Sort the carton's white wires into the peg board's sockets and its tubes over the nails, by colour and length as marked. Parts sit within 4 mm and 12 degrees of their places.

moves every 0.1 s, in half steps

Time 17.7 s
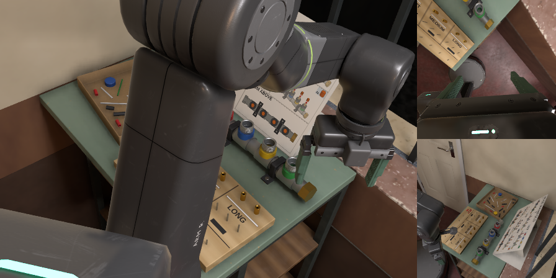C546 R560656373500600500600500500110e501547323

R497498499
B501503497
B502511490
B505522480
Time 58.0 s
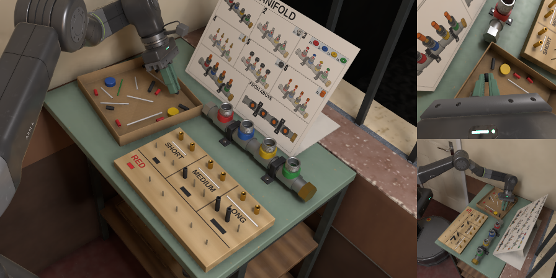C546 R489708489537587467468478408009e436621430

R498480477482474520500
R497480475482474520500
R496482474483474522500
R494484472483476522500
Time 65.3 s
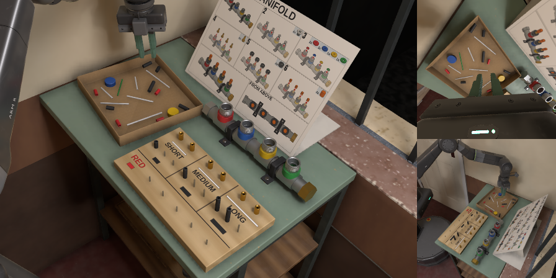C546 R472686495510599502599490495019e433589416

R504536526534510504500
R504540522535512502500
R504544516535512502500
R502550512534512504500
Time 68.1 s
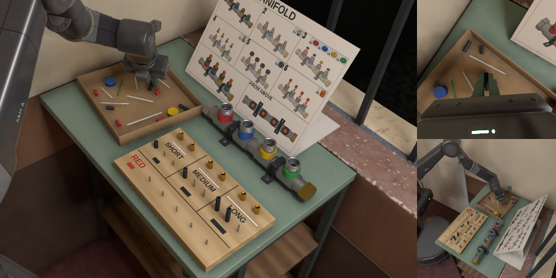C546 R473713502510590542597500477009e437595419

R506458483497510510500
R512460476493516520500
R516462470492520524500
R518464463493524526500
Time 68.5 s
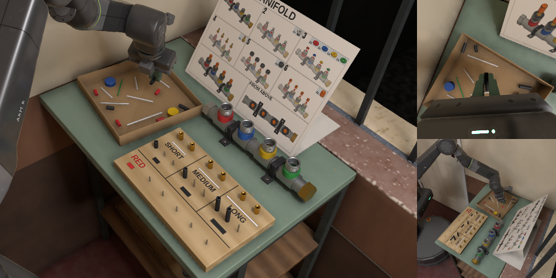C546 R476704497502593538592513464009e440589414

R520464456493524526500
R523466448491522527500
R527468441491522527500
R530470437493524526500
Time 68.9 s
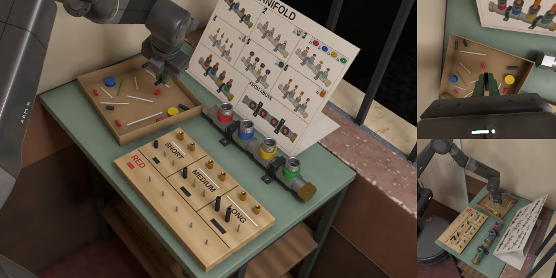C546 R482696485489594533580528447009e446583407

R530472433493524526500
R532476428491524527500
R534478425491524527500
R534480421493522526500
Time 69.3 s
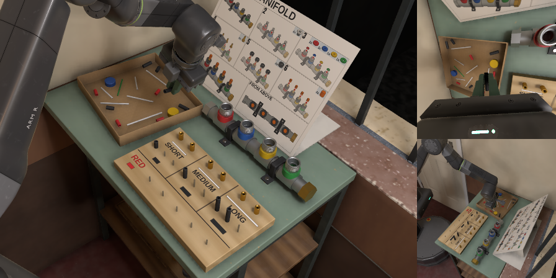C546 R489691469476592531561539431009e454577399

R535482418493522526500
R536486416491522527500
R538486415491524527500
R537488413490524525500
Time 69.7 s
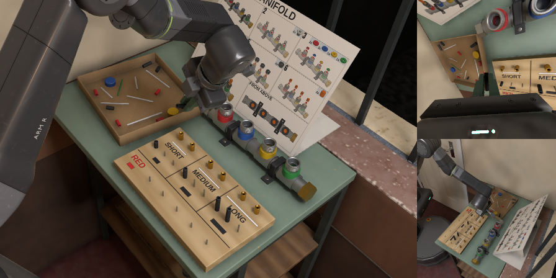C546 R498688450463588531539545420009e464574389

R537490413490522525500
R537492413493522526500
R537496413493524526500
R536498414491524527500
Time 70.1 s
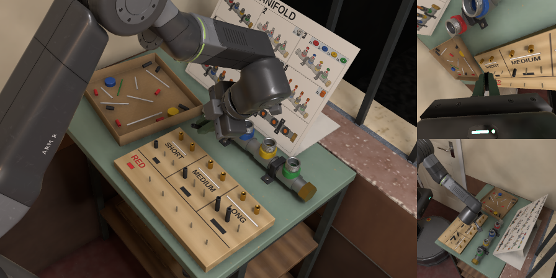C546 R506687431452581534514545412009e474574380

R534498414491522527500
R533500417492522524500
R531502420492522524500
R530504422493522526500
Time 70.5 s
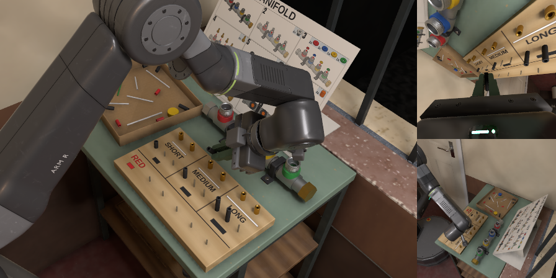C546 R513687415444574538493541409009e484577370

R529506425493524526500
R529508429493524526500
R526510434493522526500
R523512438490522525500
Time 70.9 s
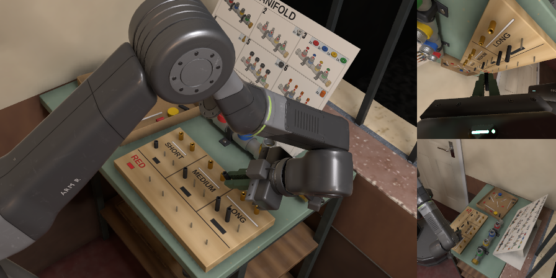C546 R521690398436563545466530411009e494583360

R519514443490524525500
R517514449493524526500
R515518456493524526500
R513520461492522524500
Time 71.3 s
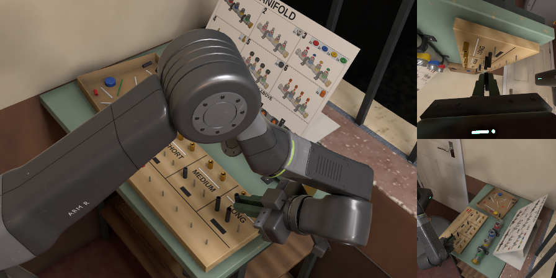C546 R525694387434553554445516418009e502590352

R508520469492522524500
R504522477492522524500
R502520484494518519500
R499518492496512512500
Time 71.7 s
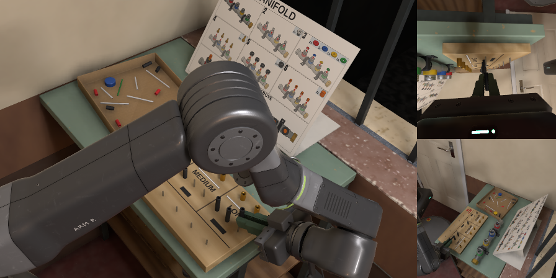C546 R527699382434545561433502426009e508596347

R499510496
hold
R497498499500500500500
hold
R498498501
R497500503
